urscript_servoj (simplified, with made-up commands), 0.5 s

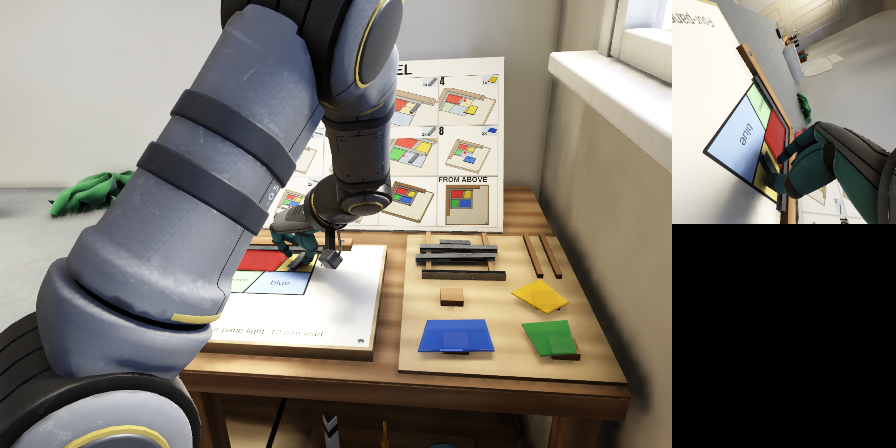R joints 48 38 36 108 -124 -35 34, 530 -1 894, 41 7 -91, 29 94 20, 8, tips 13 24 104, 13 54 105, 6 36 62. Torso joints 539. Base. Camera -120 -180 1269, 88 16 -44, 14 -99 -7
servoj([0.8362, 0.6580, 0.6259, 1.8839, -2.1631, -0.6140, 0.6014])
rq_move(229)
set_thumb([0.013, 0.024, 0.104])
set_index([0.013, 0.054, 0.105])
set_middle([0.006, 0.036, 0.062])
set_torso([0.539])
set_base([0.000, 0.000, 0.0000])

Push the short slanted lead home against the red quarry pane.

servoj([0.9456, 0.8055, 0.7131, 1.8530, -2.0712, -0.7194, 0.4591])
rq_move(228)
set_thumb([0.013, 0.025, 0.104])
set_index([0.012, 0.054, 0.105])
set_middle([0.005, 0.036, 0.062])
